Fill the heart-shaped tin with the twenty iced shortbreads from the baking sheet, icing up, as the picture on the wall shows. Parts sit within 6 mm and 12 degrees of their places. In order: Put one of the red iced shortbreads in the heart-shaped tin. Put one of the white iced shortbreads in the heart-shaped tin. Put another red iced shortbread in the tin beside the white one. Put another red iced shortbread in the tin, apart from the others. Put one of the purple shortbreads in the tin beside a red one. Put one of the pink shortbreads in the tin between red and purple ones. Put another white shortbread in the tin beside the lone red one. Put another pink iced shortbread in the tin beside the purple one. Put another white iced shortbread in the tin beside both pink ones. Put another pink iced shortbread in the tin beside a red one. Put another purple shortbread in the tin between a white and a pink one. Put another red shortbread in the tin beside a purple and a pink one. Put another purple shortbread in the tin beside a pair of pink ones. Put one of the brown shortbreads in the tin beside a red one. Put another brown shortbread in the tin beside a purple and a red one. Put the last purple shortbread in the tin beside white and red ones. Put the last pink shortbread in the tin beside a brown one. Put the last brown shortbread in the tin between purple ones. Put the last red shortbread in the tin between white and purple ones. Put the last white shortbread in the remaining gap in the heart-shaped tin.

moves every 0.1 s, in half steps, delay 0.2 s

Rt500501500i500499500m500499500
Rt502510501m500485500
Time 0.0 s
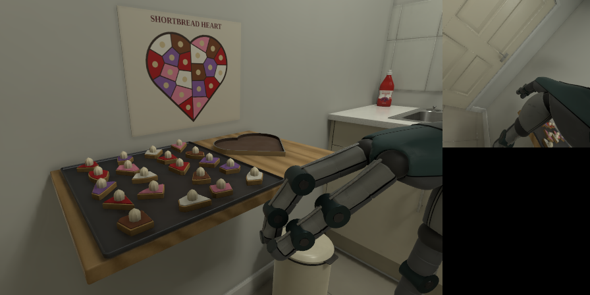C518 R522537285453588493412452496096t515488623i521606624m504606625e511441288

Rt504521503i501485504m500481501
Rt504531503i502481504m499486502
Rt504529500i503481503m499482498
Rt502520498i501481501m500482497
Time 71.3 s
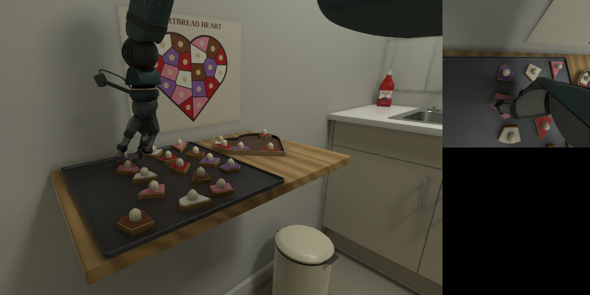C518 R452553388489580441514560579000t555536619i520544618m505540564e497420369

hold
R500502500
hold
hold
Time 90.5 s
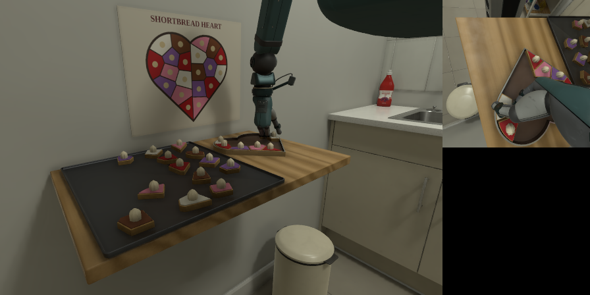C518 R540556454523580555470560426000t553531619i520543618m505540564e545421404

R498488501
R500478500
R500470500
R498468497
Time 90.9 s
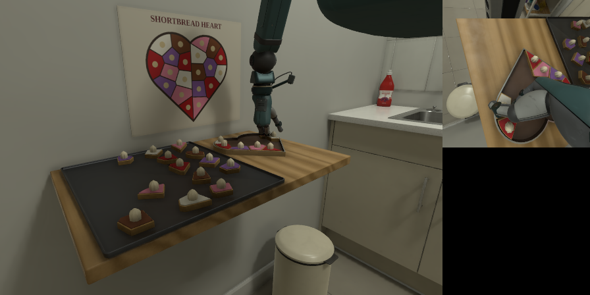C518 R540554455523580555470560426000t558527618i520543618m505540564e545420404

R493472488500496500500
R489482473500492500500
R479490450500486500500
R472494428500480500500
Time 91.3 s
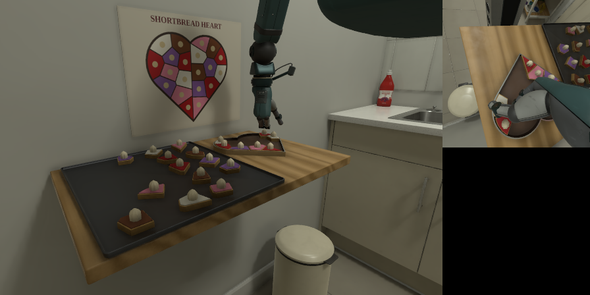C518 R539548453522580556471560425000t558527618i520543618m505540564e545415402

R465496410500476500500
R461498401500472500500
R457500396500470500500
R458500398500470500500
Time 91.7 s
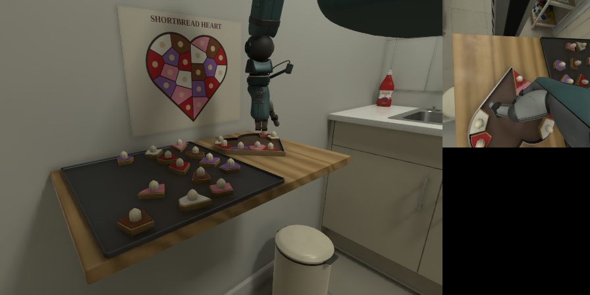C518 R532547437513580559483560422000t558527618i520543618m505540564e540408397

R459500395500470500500
R460500397500470500500
R458500398499470498500
R458500398499472498500
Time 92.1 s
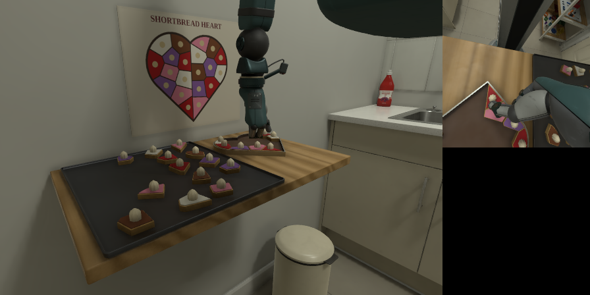C518 R524547417501579561499561421000t558527618i520543618m505540564e530402390

R458500398500472500500
R458500398500470500500
R458500398500470500500
R458500398500470500500
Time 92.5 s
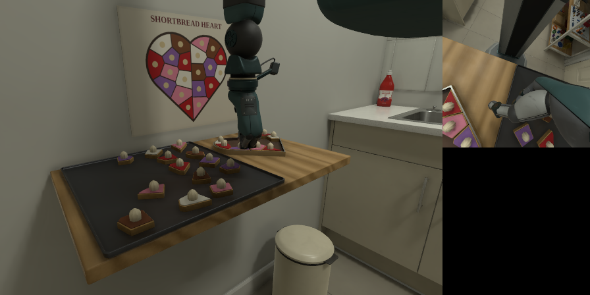C518 R513547392486580559518561422000t558527618i520544618m505540564e518400379

R458500398500470500500
R459502400499472498500
R462504410499474498500
R468508426500478500500
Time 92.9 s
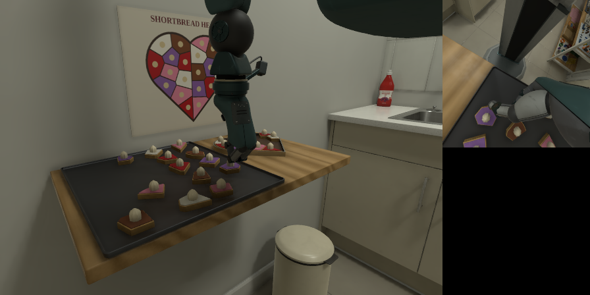C518 R503547370473580554535560428000t558527618i520544618m505540564e505400363

R478514449500484500500
R488518469500490500500
R495514487
R498506497
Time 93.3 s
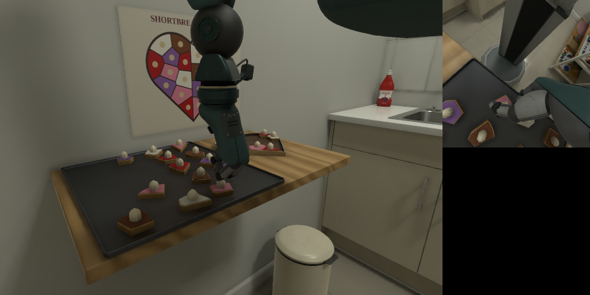C518 R498549356467580550544560433000t558527618i520544618m505540564e497401348

hold
hold
Rt500485499
Rt499500500
Rt497514501
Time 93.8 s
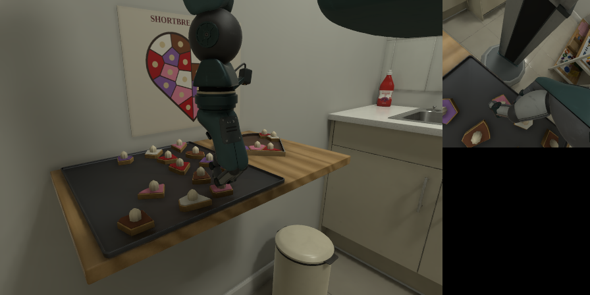C518 R497551355466580549546560434000t558527618i520544618m505540564e495403346

Rt497518501
Rt498511500
Rt499503500
hold
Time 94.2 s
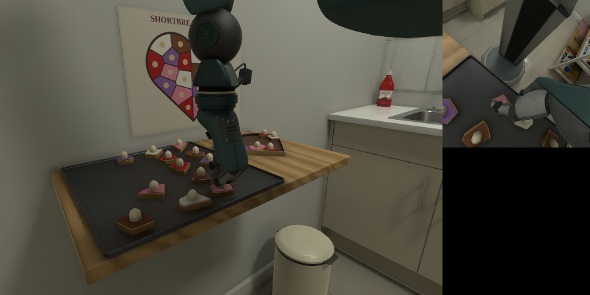C518 R497551355466580549546560434000t556530619i520544618m505540564e495403347

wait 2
R500506500t500498500
R500514500
R500522500
R500524500t501500500
